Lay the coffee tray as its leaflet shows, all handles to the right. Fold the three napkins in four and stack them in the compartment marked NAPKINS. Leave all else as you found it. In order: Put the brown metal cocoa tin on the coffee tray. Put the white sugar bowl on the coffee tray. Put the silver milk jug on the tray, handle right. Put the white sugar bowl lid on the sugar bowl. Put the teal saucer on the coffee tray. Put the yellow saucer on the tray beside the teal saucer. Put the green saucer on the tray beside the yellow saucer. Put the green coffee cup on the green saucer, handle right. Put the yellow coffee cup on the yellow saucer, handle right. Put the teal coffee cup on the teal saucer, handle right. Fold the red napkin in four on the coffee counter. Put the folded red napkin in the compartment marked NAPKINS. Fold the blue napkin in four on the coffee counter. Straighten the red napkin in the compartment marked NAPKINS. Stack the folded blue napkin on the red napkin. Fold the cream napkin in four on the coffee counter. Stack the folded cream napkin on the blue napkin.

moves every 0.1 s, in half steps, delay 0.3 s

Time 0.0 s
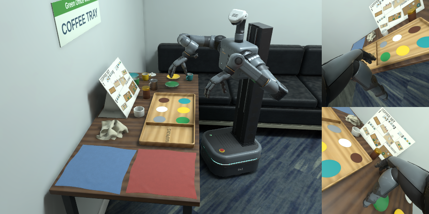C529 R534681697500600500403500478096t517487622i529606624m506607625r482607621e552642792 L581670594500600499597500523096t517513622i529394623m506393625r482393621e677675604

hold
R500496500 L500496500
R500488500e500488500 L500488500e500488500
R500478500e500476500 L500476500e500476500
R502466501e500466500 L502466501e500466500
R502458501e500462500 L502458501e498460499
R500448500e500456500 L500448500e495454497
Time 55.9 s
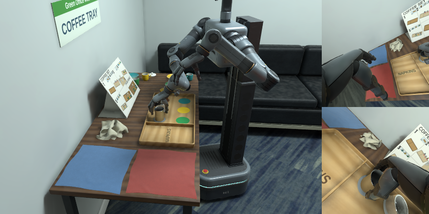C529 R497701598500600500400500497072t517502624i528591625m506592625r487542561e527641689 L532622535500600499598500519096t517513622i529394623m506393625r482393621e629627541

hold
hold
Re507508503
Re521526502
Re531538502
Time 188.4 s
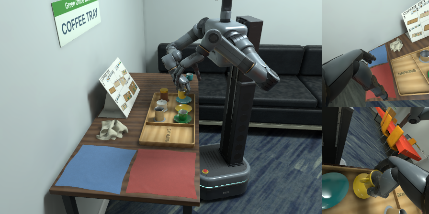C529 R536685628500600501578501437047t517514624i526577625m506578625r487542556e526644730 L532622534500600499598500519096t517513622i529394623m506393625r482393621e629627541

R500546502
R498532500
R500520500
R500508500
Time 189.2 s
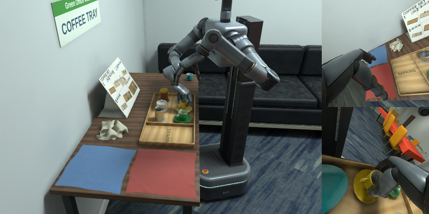C529 R538702626500600500579501439047t517514624i526577625m506578625r487542556e529649725 L532622534500600499598500519096t517513622i529394623m506393625r482393621e629627541

R500502500
R500504500
R500504500
R500504500
R500504500
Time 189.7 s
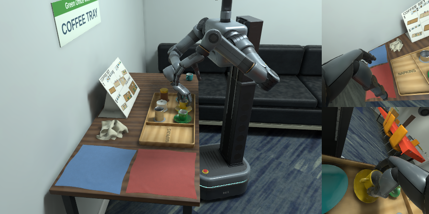C529 R538702626500600500579501439047t517514624i526577625m506578625r487542556e529649725 L532622535500600499598500519096t517513622i529394623m506393625r482393621e629627541

R500506500
R500506500
R500504502
R500504502
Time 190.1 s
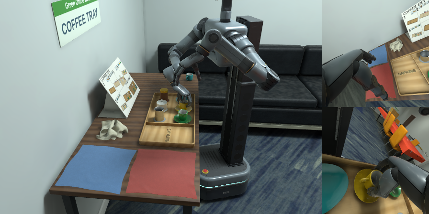C529 R538703626500600500579501439047t517514624i526577625m506578625r487542556e530649725 L532622535500600499598500519096t517513622i529394623m506393625r482393621e629627541

R500506500
R500506500
R500498500
hold
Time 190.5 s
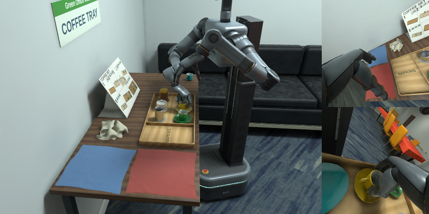C529 R538705626499600500579501439047t517514624i526577625m506578625r487542556e530650725 L532622535500600499598500519096t517513622i529394623m506393625r482393621e629627541

hold
hold
hold
hold
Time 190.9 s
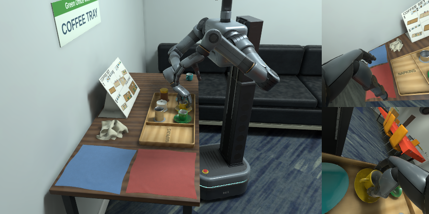C529 R538705626500600500579501439047t517513624i526577625m506577625r487542556e530650725 L532622535500600499598501519096t517513622i529394623m506393625r482393621e629627541

R500500500t500510499i500496499m500495499r500501500
Rt500503500i500499500m500499500r500501500
Rt500499500i500501500m500501500r500499500
Rt500499500i500501500m500501500r500499500
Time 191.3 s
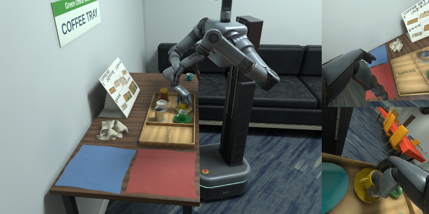C529 R538705626499600500579501439047t517513624i526577625m506577625r487542556e530650725 L532622535500600499598500519096t517513622i529394623m506393625r482393621e629627541

Rt500498500i500502500m500502500
Rt500498500i500503500m500502500
Rt500494500i501507500m500507500r500500502
Rt500490500i501512500m500511500r500499505
Rt500493500r500499507
Rr500499506
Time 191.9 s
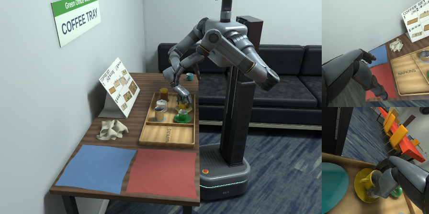C529 R538705626499600500579501439053t517510624i526579625m506580625r487542556e530650725 L532622535500600499598500519096t517513622i529394623m506393625r482393621e629627541

Rr500500505
Rr500500503
Rr500500502
hold
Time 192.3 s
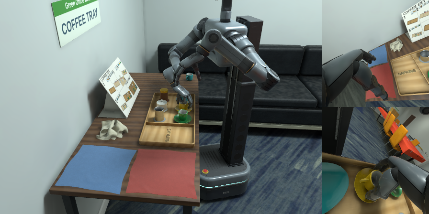C529 R538705626499600500579501439072t517502624i528591625m506591625r487540563e530650725 L532622535500600499598500519096t517513622i529394623m506393625r482393621e629627541

hold
L500498500
R500492500e500492500 L500492500e500492500
R500478500e500478500 L500478500e500478500
R500464502e500464500 L500464502e500464500
R500454502e500458500 L500454502e498456498
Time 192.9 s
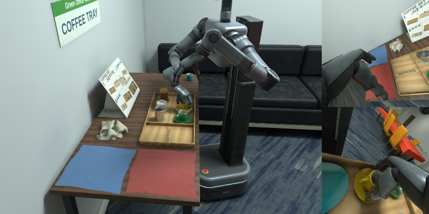C529 R538705626499600500579501439072t517502624i528591625m506591625r487540566e530650725 L532622535500600499598500519096t517513622i529394623m506393625r482393621e629627541

R500448500e498456500 L500448502e497454496
R500454500e498458500 L500454500e498458498
R500460500e500460500 L500460498e500460500
R500460500e500460500 L500458500e500460500
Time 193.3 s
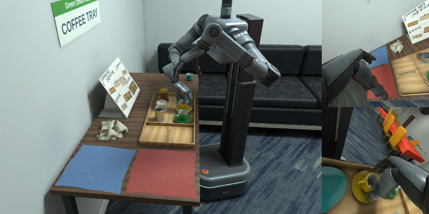C529 R538697626499600500579501439072t517502624i528591625m506591625r487540566e530643725 L532614535500600499598501519096t517513622i529394623m506393625r482393621e628620541

R500458500e500460500 L502458500e500460500
R500460500e500460500 L502460500e500460500
R500460500e500460500 L500462500e500460500
R500462500e500460500 L500462500e500460500
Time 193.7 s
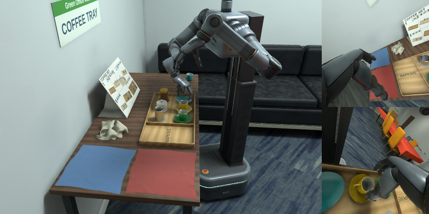C529 R537687626500600500579501439072t517502624i528591625m506591625r487540566e530633725 L532604535500600499598501519096t517513622i529394623m506393625r482393621e628610540

R500462500e500460500 L500462500e502462502
R500464500e502462500 L500464502e502462502
R500470502e504464499 L500470502e505466503
R500484502e502476500 L500484500e505478503
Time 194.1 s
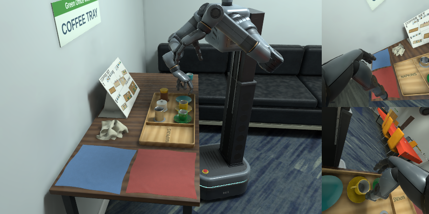C529 R537678626499600500579501439072t517502624i528591625m506591625r487540566e529625725 L532596534500600499598500519096t517513622i529394623m506393625r482393621e628602540

hold
hold
hold
hold
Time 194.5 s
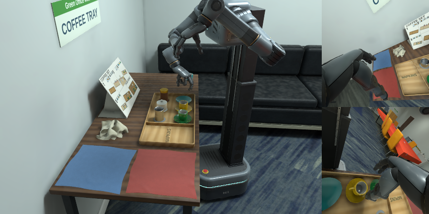C529 R537672626499600500579501439072t517502624i528591625m506591625r487540566e530617725 L532589535500600499598501519096t517513622i529394623m506393625r482393621e629594541

hold
R503500514t500494500i501506500m500506500
R504500530500498500500 L500498502
R505502544500496498500t500496500 L500498502
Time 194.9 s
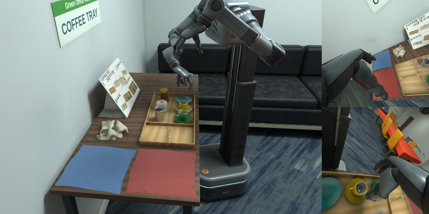C529 R537672626500600500579501439072t517502624i528591625m506591625r487540566e530617725 L532590534500600499598500519096t517513622i529394623m506393625r482393621e629595541

R506502556500494498500
R507504570500494500500
R509504582500494500500
R509504590500492500500
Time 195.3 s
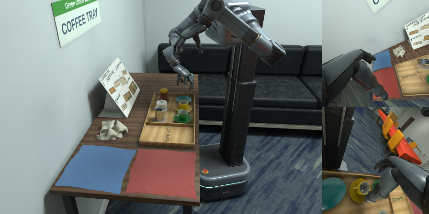C529 R538673631500600500580500440084t516496624i528597625m506596625r487540566e531617730 L532590534500600499598500519096t517513622i529394623m506393625r482393621e629594541

R510506596502492500500
R510506598502492500500
R510506598502492500500
R510506596500492498500
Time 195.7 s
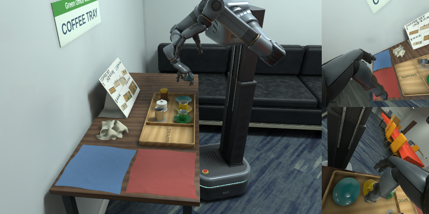C529 R540673649500600499583500444084t516497624i528597625m506597625r487540566e535613745 L532590535500600499598500519096t517513622i529394623m506393625r482393621e629595541

R510506598500492498500
R510506598502492500500
R510506598502492500500
R510506596502492500500
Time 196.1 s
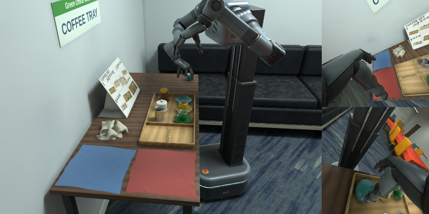C529 R542675671500600500586500449084t516497624i528597625m506597625r487540566e542605762 L532590535500600499598500519096t517513622i529394623m506393625r482393621e629595541

R510506596500492500500
R514506597500490500500
R516508597502490500500
R518510596502492498500
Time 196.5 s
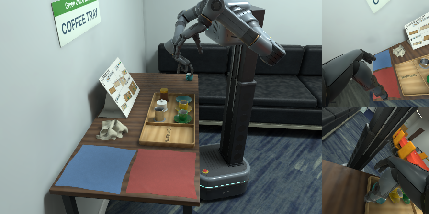C529 R545676692500600500589500455084t516497624i528597625m506597625r487540566e551593775 L532589535500600499598501519096t517513622i529394623m506393625r482393621e629594541

R522510595502492498500
R526510593500492500500
R530512592500490500500
R534514591502490500500
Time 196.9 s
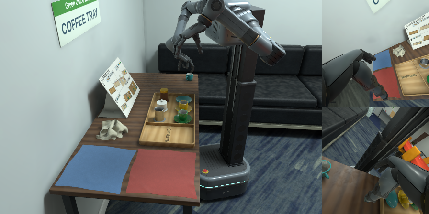C529 R548678714500600500592500461084t516497624i528597625m506597625r487540566e559578782 L532589535500600499598501519096t517513622i529394623m506393625r482393621e629594541

R535514589502490500500
R534516583500492500500
R529520571500492500500
R521530549
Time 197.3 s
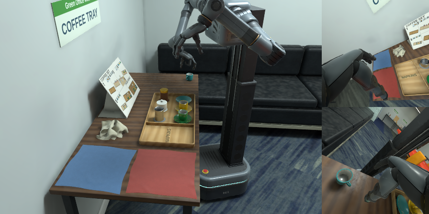C529 R555680734500600500595500467084t516497624i528597625m506597625r487540566e564566784 L532589535500600499598500519096t517513622i529394623m506393625r482393621e629594541

R514540528
R507538513
R503528504
R500514500
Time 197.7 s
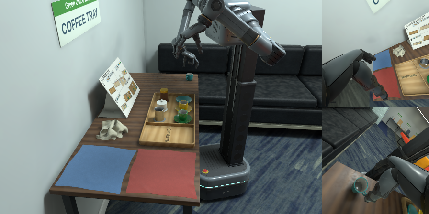C529 R561685750500600500596500473084t516497624i528597625m506597625r487540566e567562785 L532589535500600499598501519096t517513622i529394623m506393625r482393621e629594541

hold
hold
hold
R498512502
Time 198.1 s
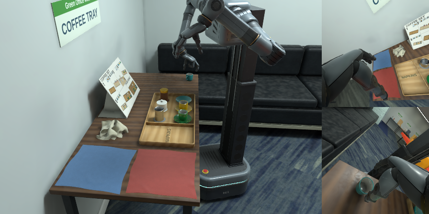C529 R562692751501600500596499473084t516497624i528597625m506597625r487540566e567567785 L532589535500600499598500519096t517513622i529394623m506393625r482393621e629594541

R497524505
R495536505
R495542505
R496544503500500502500
R498542500
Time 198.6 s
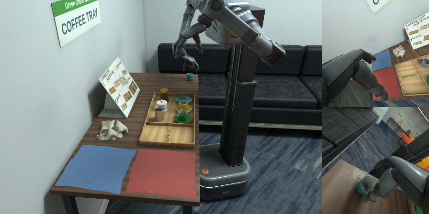C529 R562694752500600500596500473084t516497624i528597625m506597625r487540566e567570785 L532589535500600499598501519096t517513622i529394623m506393625r482393621e629594541

R500536500
R500526500
R500512500e491508496
Re491498498
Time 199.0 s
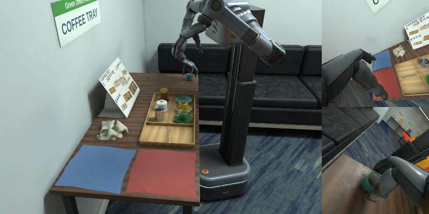C529 R561704753500600500596500473084t516497624i528597625m506597625r487540566e567579785 L532589535500600499598500519096t517513622i529394623m506393625r482393621e629594541

hold
hold
R500500500t500502500i500498500m500498500
Rt500504500i500495500m500496500
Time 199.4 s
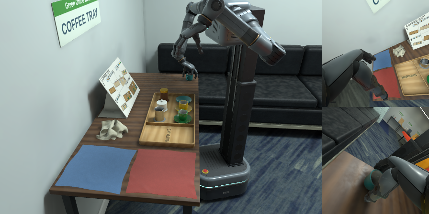C529 R561707753500600500596500473084t516497624i528597625m506597625r487540566e566582784 L532589535500600499598501519096t517513622i529394623m506393625r482393621e629594541

Rt500504500
Rt500504500i500496500m500496500
Rt500504500i500495500m500495500
Rt500504500m500495500
Rt500504500i500495500m500495500
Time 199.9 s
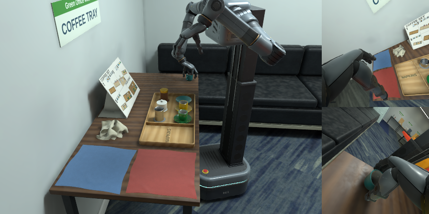C529 R561707753500600500596500473076t517500624i528593625m506594625r487540566e566582784 L532589535500600499598501519096t517513622i529394623m506393625r482393621e629594541

Rt500504500i500495500m500495500
Rt500504500i500495500m500495500
Rt500504500i500495500m500495500
Rt500504500i500495500m500495500
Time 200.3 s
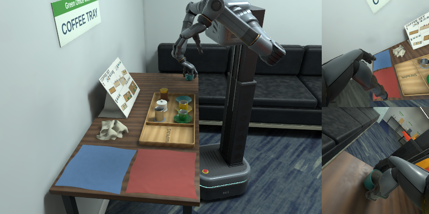C529 R561707753500600500596500473067t517505624i527588625m506588625r487540566e566582784 L532589535500600499598500519096t517513622i529394623m506393625r482393621e629594541

Rt500504500i500495500m500495500
Rt500504500i500495500m500494500
Rt500504500i500495500m500494500
Rt500499500i500495500m500499500
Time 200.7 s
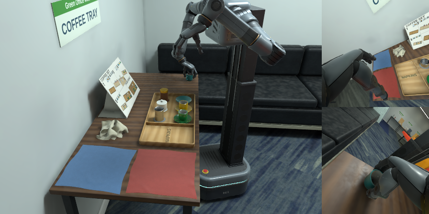C529 R561707753500600500596500473056t517509624i527581625m506582625r487540566e566582784 L532589535500600499598500519096t517513622i529394623m506393625r482393621e629594541

Rt500503500i500499500m500498499
Rt500509499i500498499m500496498r500500498
Rt501515498i500496499m500494498r500500497
Ri500495499
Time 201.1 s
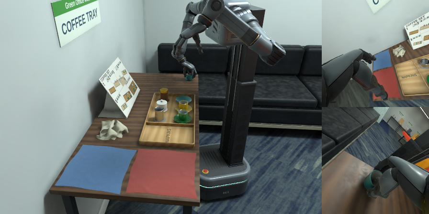C529 R561707753500600500596500473049t517511624i526576625m506577625r487540566e566582784 L532589535500600499598501519096t517513622i529394623m506393625r482393621e629594541

Rt501514498i499493499m500492498r500500497
Rt501513499r500500497
hold
Rr500500497
